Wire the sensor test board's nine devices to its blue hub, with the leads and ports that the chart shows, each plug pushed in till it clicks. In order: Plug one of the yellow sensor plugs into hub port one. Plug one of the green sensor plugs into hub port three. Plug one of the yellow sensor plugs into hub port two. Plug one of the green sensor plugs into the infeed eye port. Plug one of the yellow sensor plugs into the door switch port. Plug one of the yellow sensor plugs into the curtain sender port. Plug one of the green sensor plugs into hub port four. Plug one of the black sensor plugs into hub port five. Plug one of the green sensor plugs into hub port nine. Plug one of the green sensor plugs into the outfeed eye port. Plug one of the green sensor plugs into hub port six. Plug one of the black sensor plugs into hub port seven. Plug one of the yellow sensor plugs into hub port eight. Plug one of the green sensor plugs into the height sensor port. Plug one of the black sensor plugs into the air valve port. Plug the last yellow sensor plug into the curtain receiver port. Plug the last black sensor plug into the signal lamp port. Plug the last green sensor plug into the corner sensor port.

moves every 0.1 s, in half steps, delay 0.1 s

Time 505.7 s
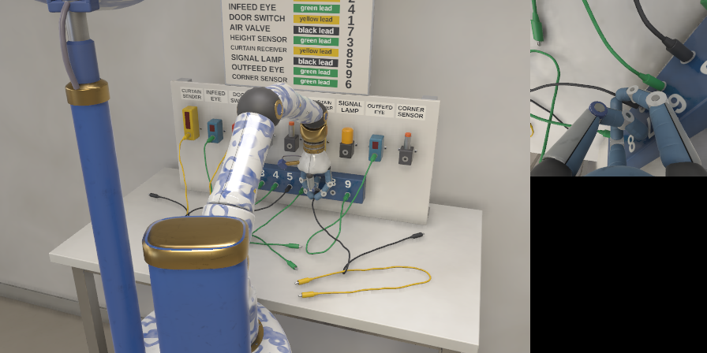C524 R532669600503600507536492593013t500528599i508500641m493500641e498580525

R501494506520500494500
hold
hold
hold
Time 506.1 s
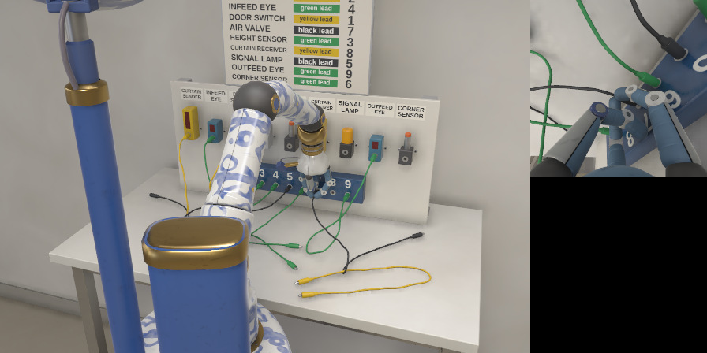C524 R532668601506598517535482592013t500528599i508498641m492498641e496576522

R503496507515500495500
R504494511526500491500t500500501
R504492513520500492500m514503493
R505496515509500498500t500500502i486504494m514504494
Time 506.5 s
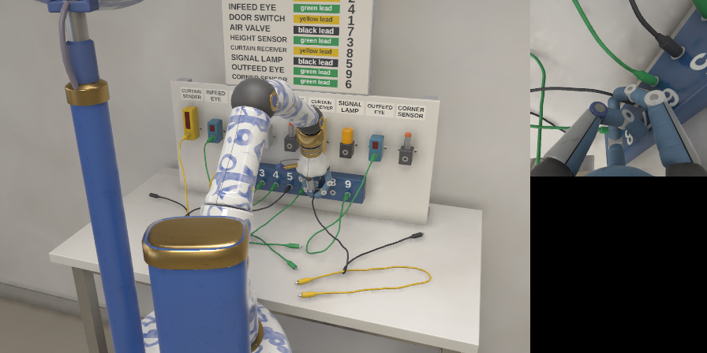C524 R533667602509596525534473590014t500528599i508496640m492496640e495573519

R505498517
R507498516
hold
hold
